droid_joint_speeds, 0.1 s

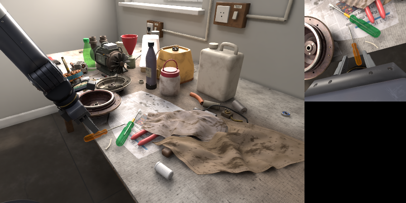R joints 21 47 106 66 10 95, 499 -132 56, 42 0 -91, 0 -100 0, 46. Torso joints 505. Base. Camera 356 -702 461, 50 71 -49, 82 -57 0

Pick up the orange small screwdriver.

[0.08, 0.01, 0.15, 2.05, 0.08, -2.11, 0.60, 0.000, 0.000, 0.000, 0.00]
